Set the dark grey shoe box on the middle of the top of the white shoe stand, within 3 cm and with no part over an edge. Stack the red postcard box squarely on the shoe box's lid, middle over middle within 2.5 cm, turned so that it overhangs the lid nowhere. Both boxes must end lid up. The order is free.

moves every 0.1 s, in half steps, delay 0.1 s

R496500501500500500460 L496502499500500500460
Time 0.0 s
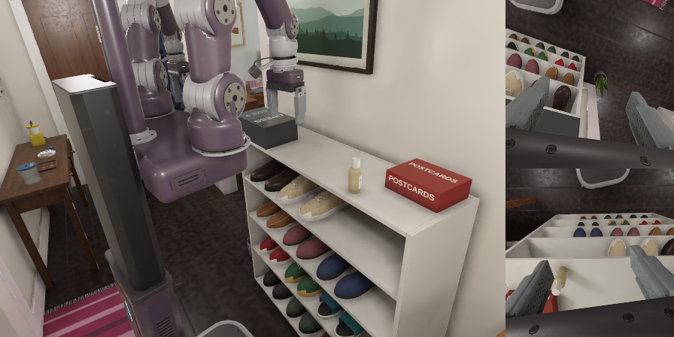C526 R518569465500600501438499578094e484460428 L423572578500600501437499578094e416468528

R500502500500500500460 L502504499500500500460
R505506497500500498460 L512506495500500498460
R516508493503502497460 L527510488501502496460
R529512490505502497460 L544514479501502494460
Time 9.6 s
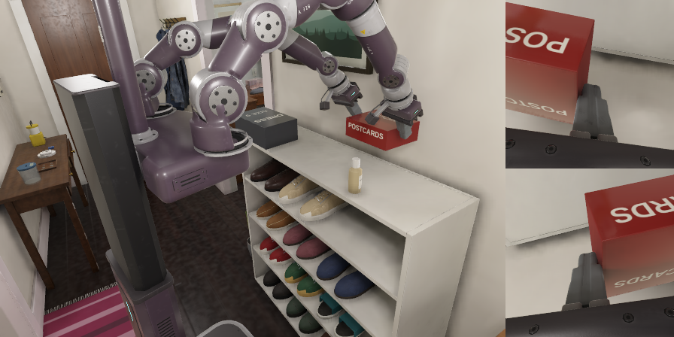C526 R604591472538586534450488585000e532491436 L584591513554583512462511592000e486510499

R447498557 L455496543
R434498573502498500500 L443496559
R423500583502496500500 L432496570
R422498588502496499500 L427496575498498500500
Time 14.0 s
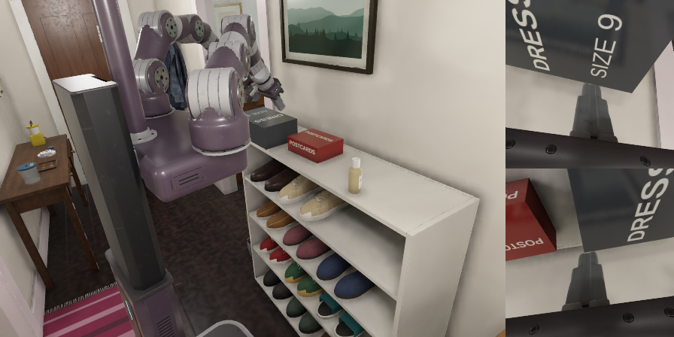C526 R523592572543582537442494581000e484513491 L499592611551585514456511589000e439510549

R562514412501490496500 L548514429498496508500
R558516411501490502500 L548514429498496508500
R554520410504492511500 L545516430498498508500
R549520413502494517500 L542514434498498508500
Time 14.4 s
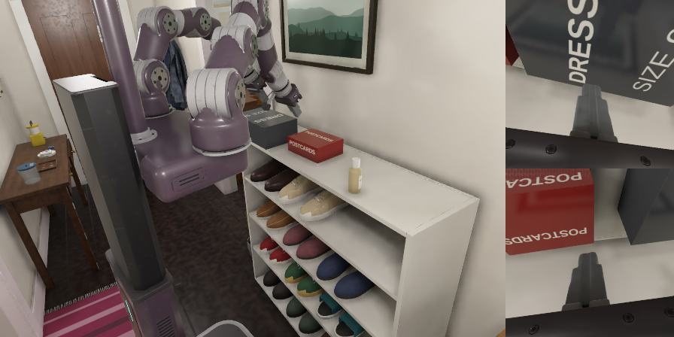C526 R538595554541581542436493576000e493500484 L510595596545588515453509588000e447505541

R534516436501496515500 L529510453499498506500
R516512457502498509500 L515506473
R505512468501500506500 L507506481498500501500
R503512470501500506500 L504504482498500501500
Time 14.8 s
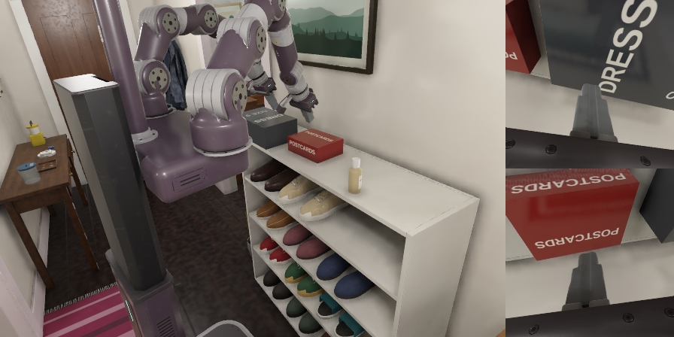C526 R546597542531584544435485574000e503495477 L517597587541590515451508587000e452503536

R503512468501500506500 L507506481500500502500
R508512467501500506500 L509506479500500502500
R511510472503500507500 L509504479
R517510463502500511500 L517504473499498504500
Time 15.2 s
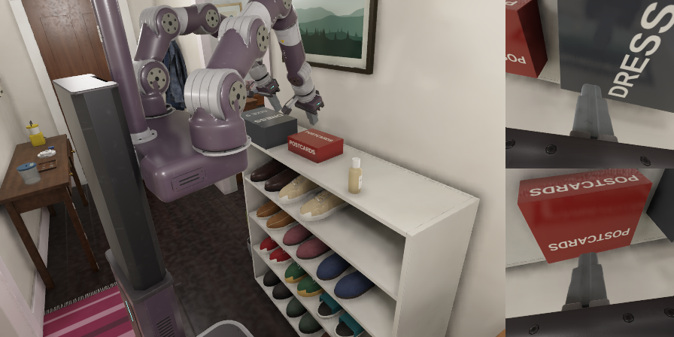C526 R550598537527585545435481574000e507494474 L520598583540591515451507587000e455503534

R533514438500500518500 L529510453499498506500
R543520422498500526500 L538514441499498506500
R541518423496500524500 L538512443499498506500
R532512442496500516500 L527508455499498506500
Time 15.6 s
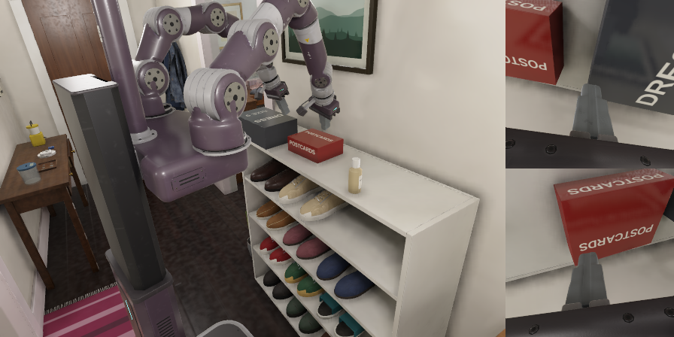C526 R559600525514588545439472574000e517494467 L528600573536592515449506586000e461502530

R516508465498500510500 L513504472
R504504482499500506500 L501504488
L497502497498500500500
hold
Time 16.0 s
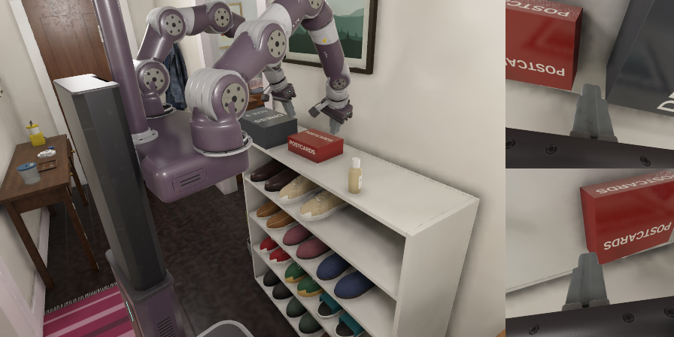C526 R563601518507590543441469574000e523495462 L532601567533593515448505585000e464503527

hold
hold
hold
hold
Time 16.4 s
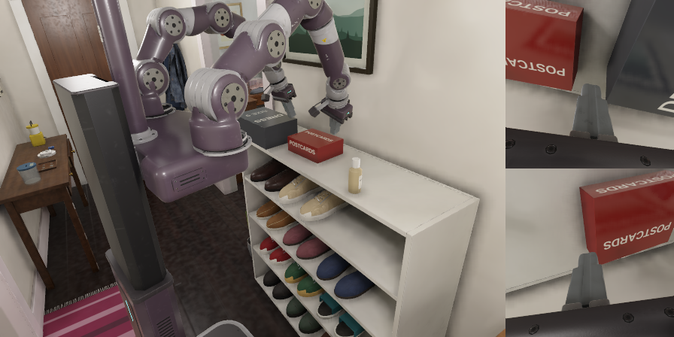C526 R563601518507590543441469574000e523495462 L532601567533593514448505585000e465503527

R492502500
hold
hold
hold
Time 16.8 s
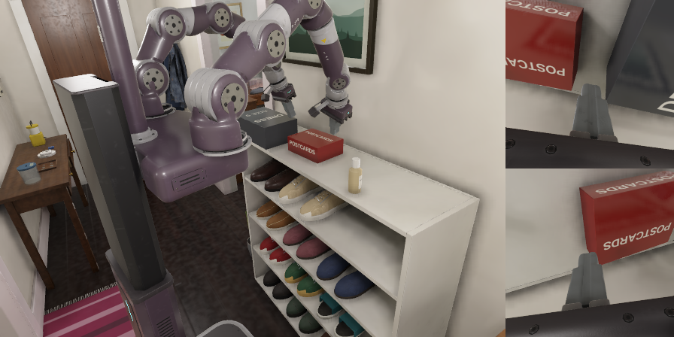C526 R563601518507590543441469574000e523495462 L532601567533593514448505585000e465503527

R496512499 L496510499
R496524501 L499524498
R494546507 L504544499
R495564511500500500500 L508562500
R495572511 L508572500
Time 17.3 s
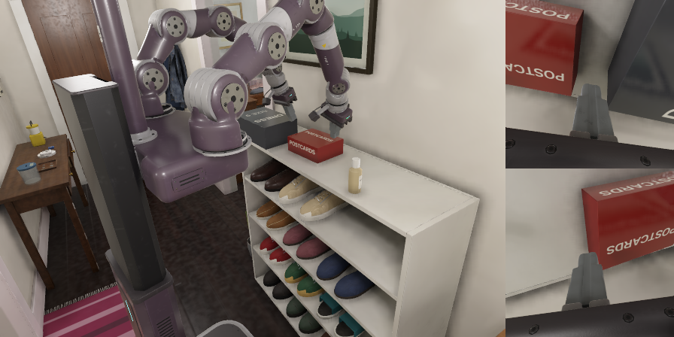C526 R563605518507590543441469574000e524499464 L533604567533593514448505585000e467507528

R495568511 L509568496
R489548514 L509550488
R482526516 L511526480
R480512516 L507510477
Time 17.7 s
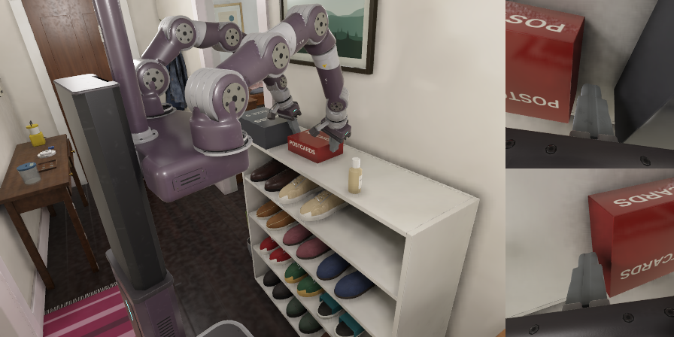C526 R564620522507590543441469574000e527511469 L537620566533593514448505585000e471518529

R480502514 L504500482
R486494509500500500500 L501492488
R488486509 L502484490
R488468507 L502468492
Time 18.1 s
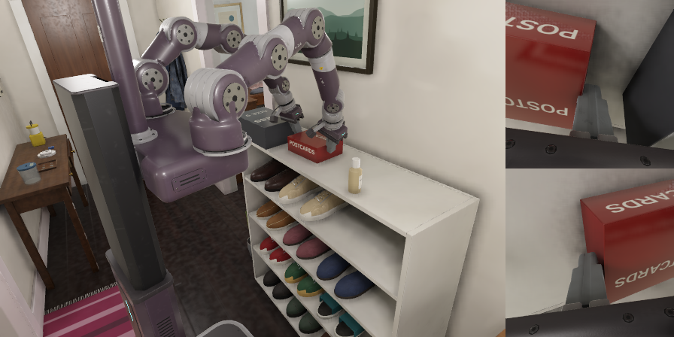C526 R562621524508591542441470575000e526512471 L538621563533593515448505585000e473518528

R488452507 L498454491
R490434508 L498436491
R491422510 L498422491
R491418510 L500418492
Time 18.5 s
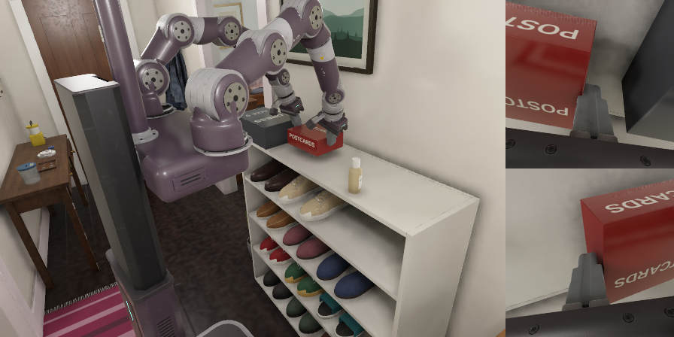C526 R562612525508591541441471575000e523505469 L539611563533593516448504585000e471511526

R491420510 L500422492
R491430510 L500432492
R491442510 L500446492
R491460510 L500464492
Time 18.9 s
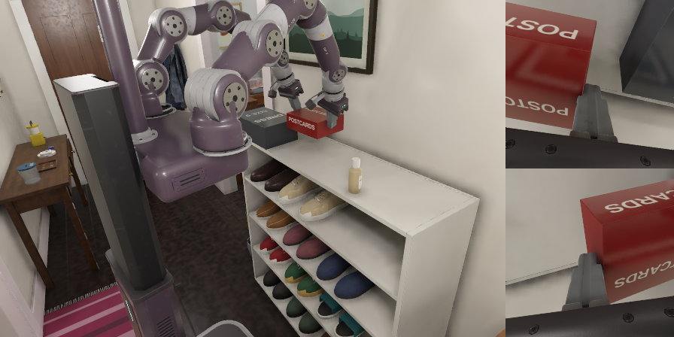C526 R562596525508591542441471575000e520494465 L539595563533593516447504585000e467501524

R491474510 L500478492
R492486508 L498490491
R492492508504500499500
hold
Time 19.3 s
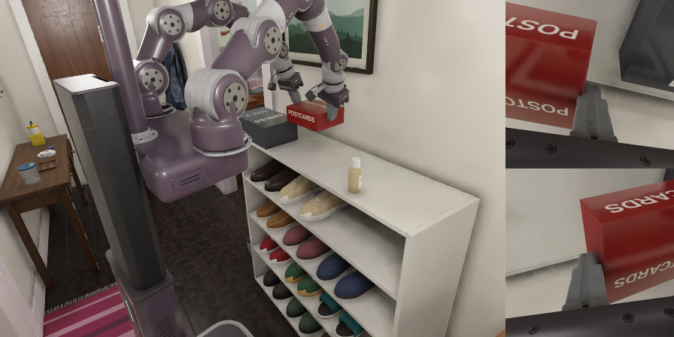C526 R562591525508591541441471575000e518491463 L539590564533593516447504585000e466498523

hold
R486496515 L492498498
R478496524 L486498507
R467496537 L475498521
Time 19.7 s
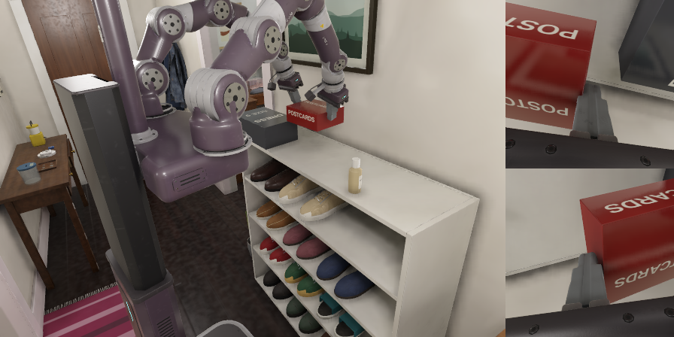C526 R562591525508590542441471575000e518491463 L538590564533593516448504585000e465498523

R455496551 L463498534
R441496566504500501500 L449500550496504499500
R431496576 L439500560
R427496583 L435500565
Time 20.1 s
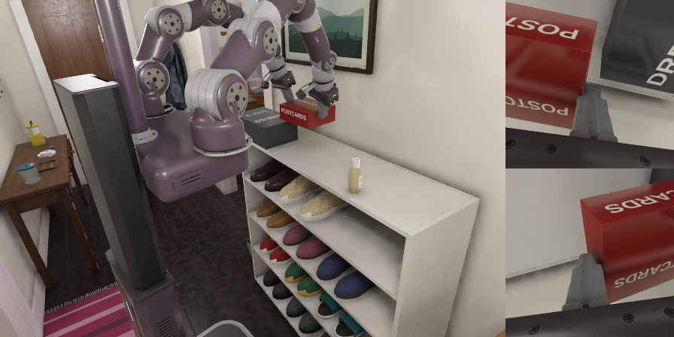C526 R556591532508590542441470575000e513492468 L533589571533593516448504585000e462497528

R425494585504502501500 L435500567498504500500
R425494583 L435500567
R426494585504500499500 L433500566497504497500
R426496585504500499500 L433502566
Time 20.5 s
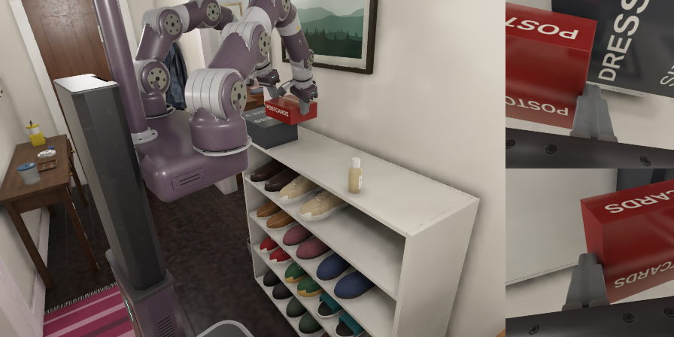C526 R540591550508591542443470576000e505496477 L517589590533593515449504586000e455498536

R425496585 L433502566
R424494587504500501500 L433502566
R425494583 L435504565496504499500
R431500574506502499500 L442510556
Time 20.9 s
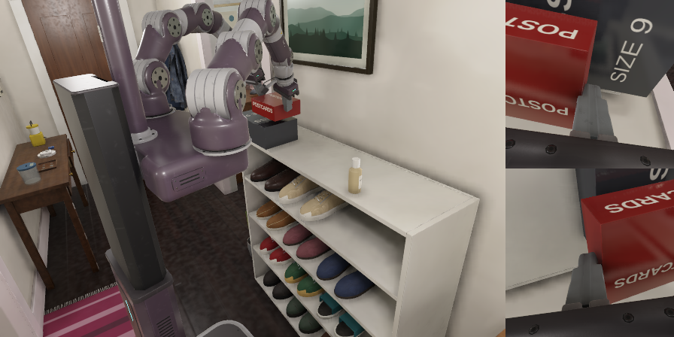C526 R527591565509591541443471577000e497506485 L505589604533593515450504586000e447502546

R442508564 L450516546
R458518546 L467526525
R473524527 L482532506
R485518513 L493528494
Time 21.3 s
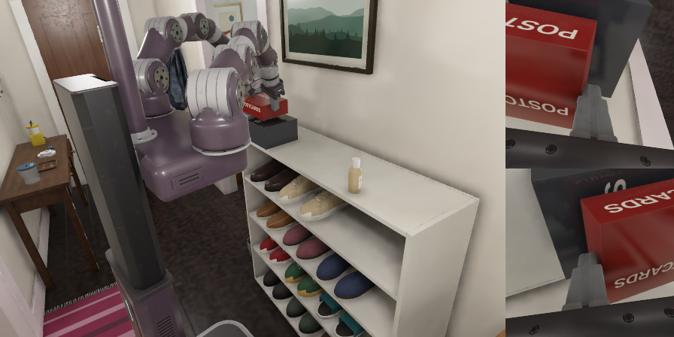C526 R515593578510591540444471578000e491518491 L493591618534593514451504587000e443509553

R490510508 L498520489
R490502506
hold
L499506487
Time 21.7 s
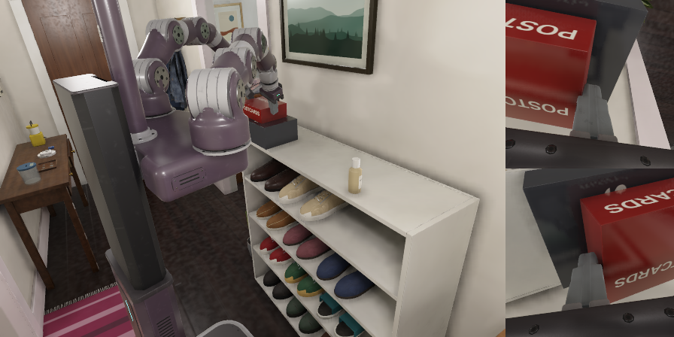C526 R514597580510591541444471578000e490521492 L492596620533593515451504587000e443512554

hold
hold
R494500501 L496504493
R498500491 L492504500
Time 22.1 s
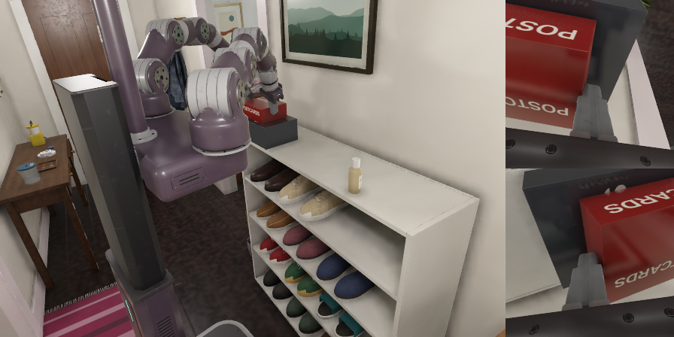C526 R514597580510590542444470577000e490521492 L492596620533593515451504587000e443512554

R504502476498500500500 L481502512499502498500
R509504461494502499500 L465502525501502496500
R512508447488504497500 L451508532501502496500
R510512439482506496500 L444512538501500494500
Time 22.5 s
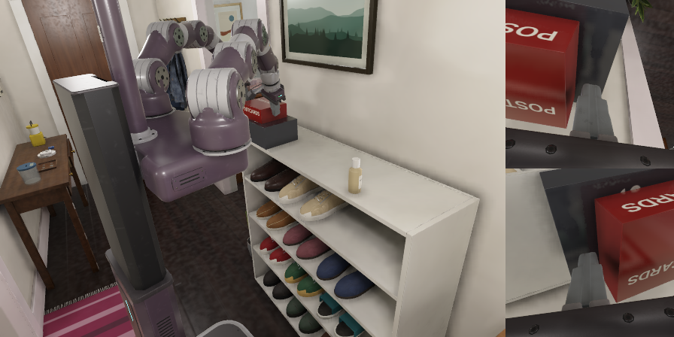C526 R516598574510591540444472578000e491516491 L487597624535593514452505587000e441515557

R507512444482506496500 L447516535501500494500
R507512452484504496500 L456514529503500497500
R504508464487502495500 L469510519503500497500
R501504478493502496500 L479504510
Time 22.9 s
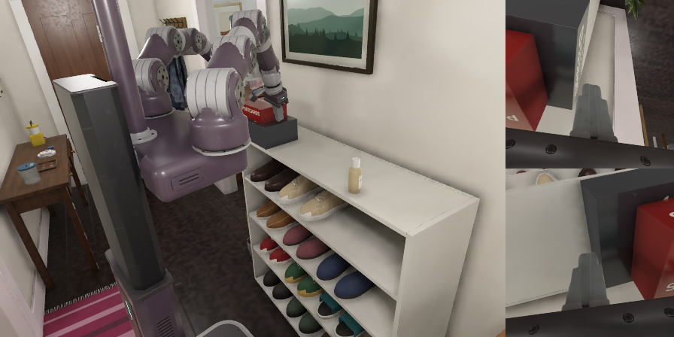C526 R519600563514595528447483583000e492510489 L478600632538591515452506588000e434520561

R498504489496502499500
R497502495 L494502499
hold
hold
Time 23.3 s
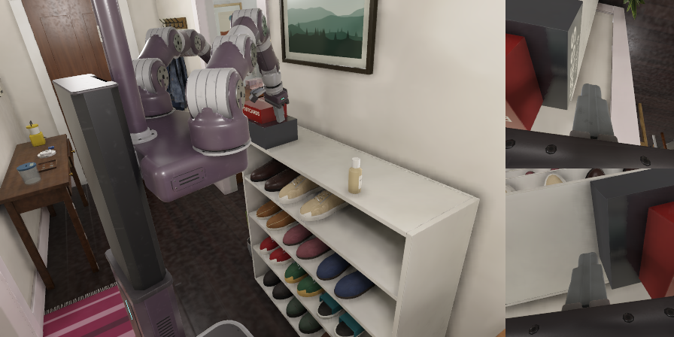C526 R519601561515595526447485584000e492510488 L476600633538591515452505588000e433522562

R498508501 L499510498
R499518506 L505520497499500498500
R504536511500500498500 L515536499499502496500
R507548514 L523550499497502493500
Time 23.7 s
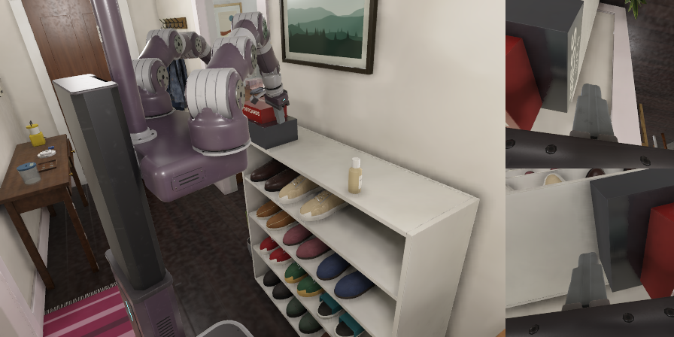C526 R520603562515595526447486584000e492512489 L478603633539591515452506588000e433524562

R508552516500500498500 L526554496497502493500
R504544519 L522546493499502496500e527548508
R493528519502500499500 L518530484499502496500e524518502
R485510519 L514512477
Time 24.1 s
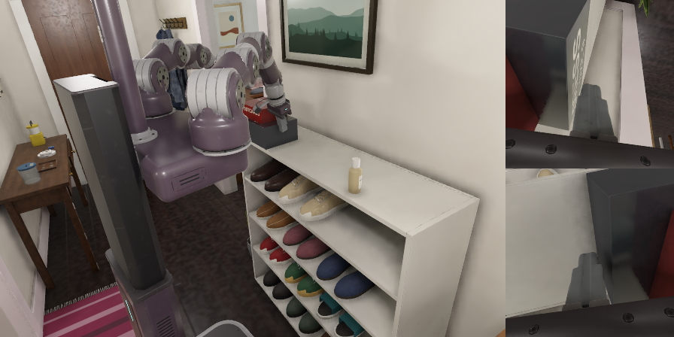C526 R522614567516595526447486584000e493524492 L484613632542590512454510588000e436534564

R484502517 L507500477
R485500513 L505500479
R485496511 L507496479
R485488511 L507492481
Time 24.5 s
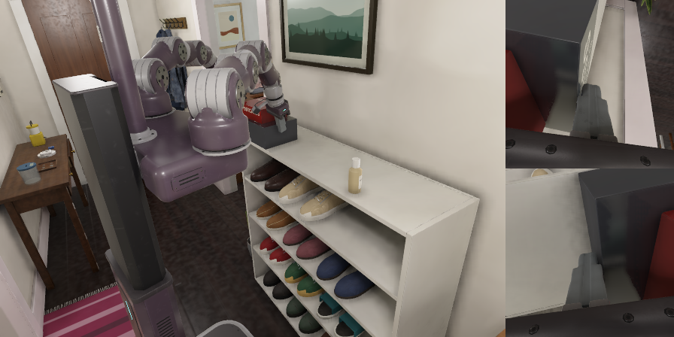C526 R521614569516595526447487584000e492530493 L485613630543589514454509588000e437531564

R485474511 L507478481
R487462511 L507466481
R485456511 L505470481
R482464508 L505478481
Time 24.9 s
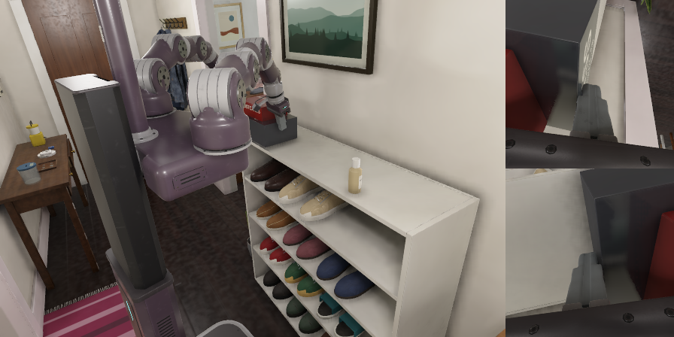C526 R521611569516596524447487584000e492528493 L486609630543589513455508589000e437527563

R483474510
hold
L506500483
R485484511
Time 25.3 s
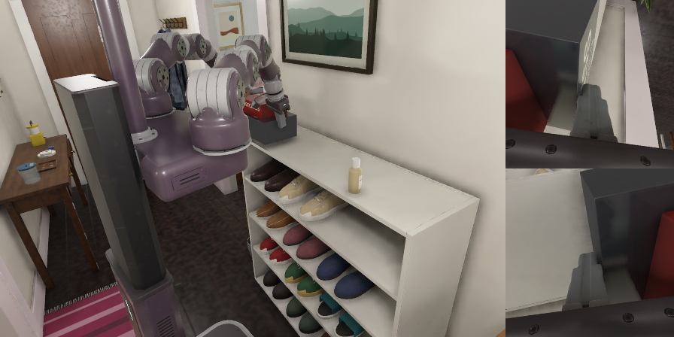C526 R521609569516596524447487584000e492526493 L486607630543589513455508589000e437525563

hold
hold
R491484504 L510498474
R499484496 L518498465
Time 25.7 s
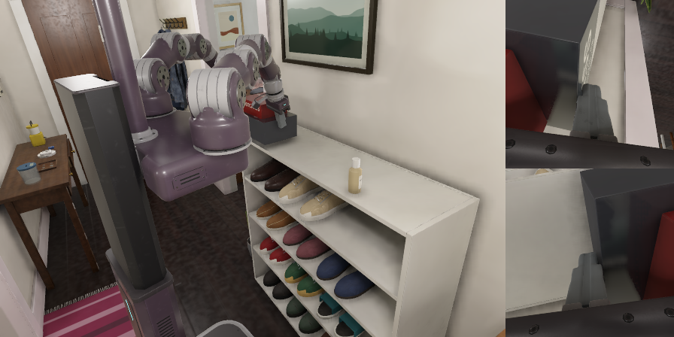C526 R521609569516596524447487584000e492526493 L486607630543589513455509589000e437525563

R511482480 L532498450
R522482466 L544498436
R537482449 L556498419
R545484439 L565496406
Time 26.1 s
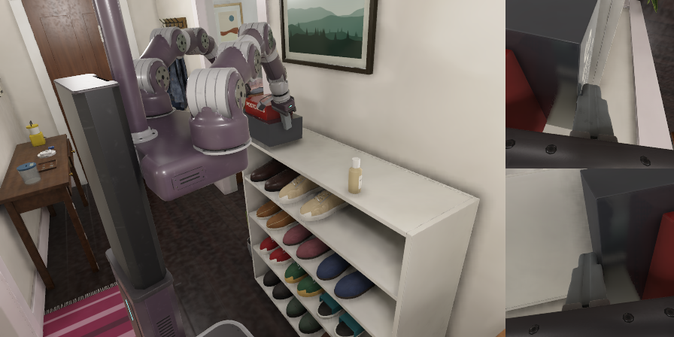C526 R527610561516596525447487584000e496518490 L492608622543589514454508589000e440520560

R549482433 L568498401
R551484432505502497500 L567498401496500499500
R553486432 L568496403
R553486432 L567496401
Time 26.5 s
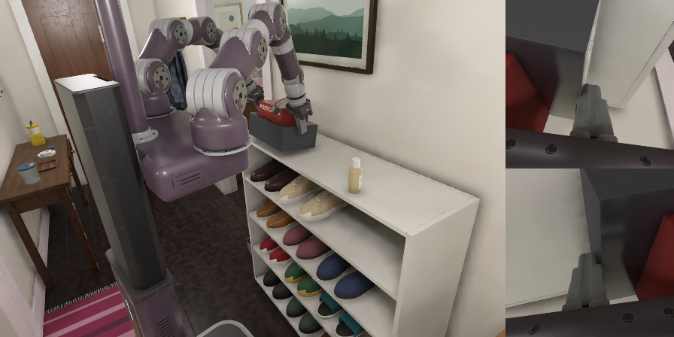C526 R541609543516595525448487584000e504507483 L506608605541590515454506589000e449512551

R553486430 L567496401493502496500
R553488430 L568494401
R553488430 L566496403
R553488432504498501500 L566496403
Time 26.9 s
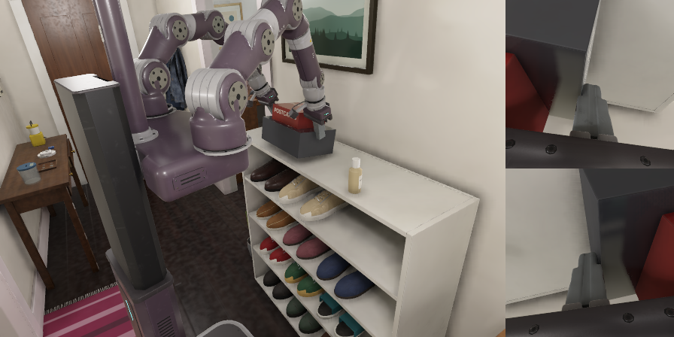C526 R553609527517595525449487585000e513501474 L519608589541590515454506589000e457508541

R553490430 L566496403493504496500
R551490432504498499500 L566494404
R545494441 L559500413
R537504449 L551508424
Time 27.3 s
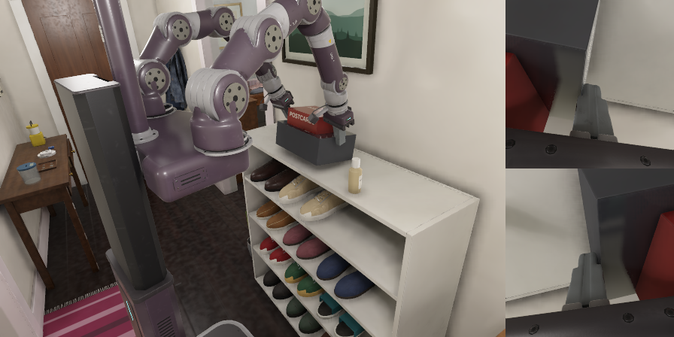C526 R567609510517595525449487585000e522498465 L533608571541590515455506589000e466506532

R521514470 L536518445
R507524487 L521526462
R498524501 L512524474
R495524505 L507524479
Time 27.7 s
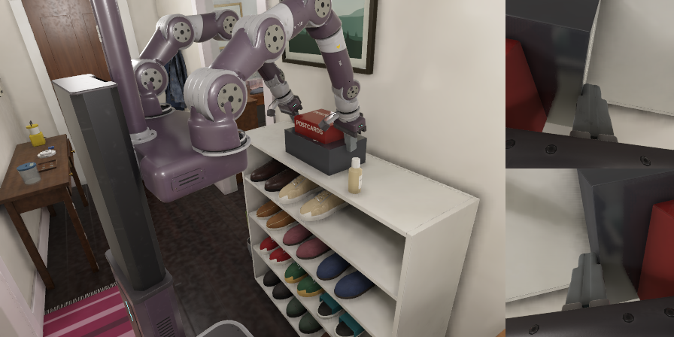C526 R574612500519595526449487585000e528500460 L540611562542589515455507589000e472509528

R494524507 L507526479
hold
R496514509
hold
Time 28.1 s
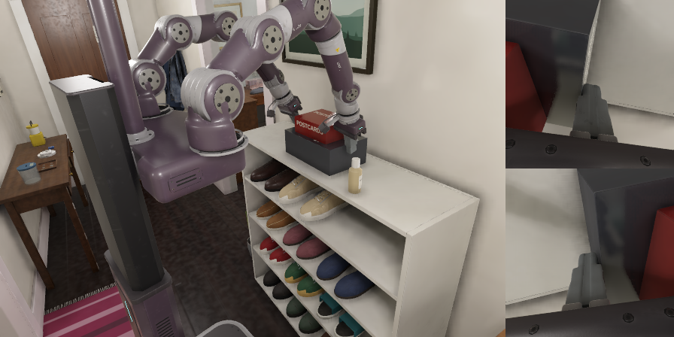C526 R574613500519595526449486585000e529502460 L540612561543589515455507589000e472510528

L508524483
R501514502 L504524491
R504512493 L499522498
R504502484 L491510504
R499482477 L480490508
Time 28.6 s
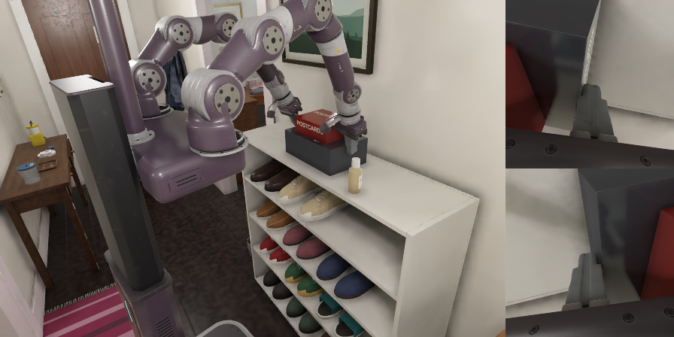C526 R574614499517595526448486585000e529503459 L540613561543590513456508589000e472511528

R486458472500500500500 L466466504
R469440468 L451440499
R455432455 L431430496498500500500
R450436441500500502500 L417434495497500503500
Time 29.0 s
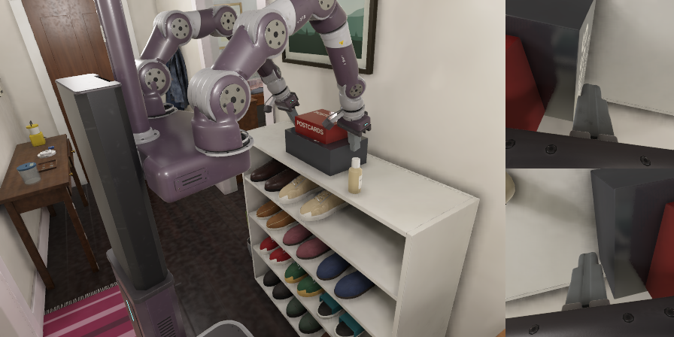C526 R574607493517595526448486585000e527494454 L536606562543590512456509589000e467503528

R447446430497500505500 L409446495497500505500
R446460426496500507540 L407462495494500509540
R452472433497500505540 L415472496494500509540
R457478447497500505540 L427480497496500507540
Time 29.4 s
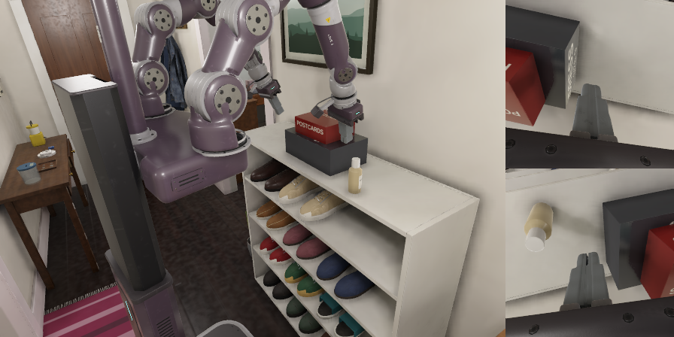C526 R563594479515596525449485585016e518480444 L517593561540591510455510589000e455490525

R467484464497500503540 L445488497497500505540
R479492477498500501538 L464492498497502503540
R488498489 L480498499500502502524
hold
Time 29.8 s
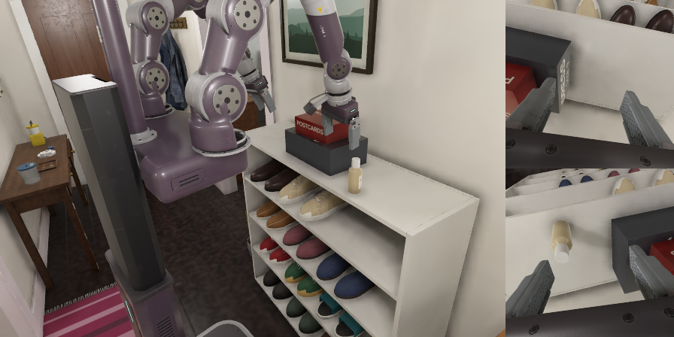C526 R557590470513596524449486585094e514475438 L506589561536593508455510589080e448484524

hold
hold
hold
hold
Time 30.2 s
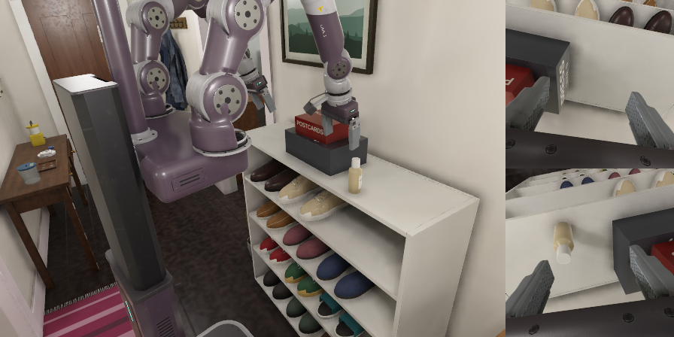C526 R557590470512596524449486585094e514475438 L506590561536593508455510589094e448484524

hold
hold
hold
hold
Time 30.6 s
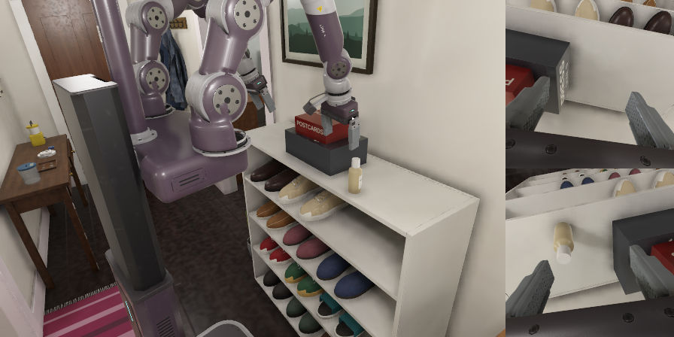C526 R557590469513596524449486585094e514475438 L506589561536593508455510589094e448484524

hold
hold
hold
hold
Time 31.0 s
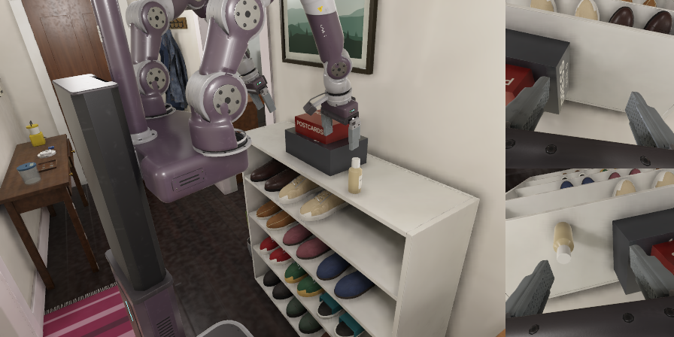C526 R557590470512596524449486585094e514475438 L506589561536593508455510589094e448484524

hold
hold
hold
hold
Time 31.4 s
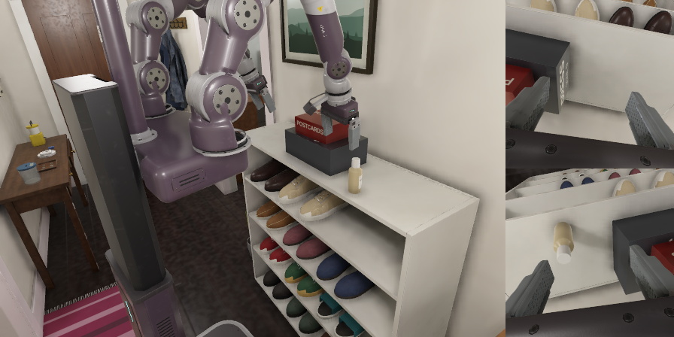C526 R557590470513596524449486585094e514475438 L506589561536593508455510589094e448484524

done
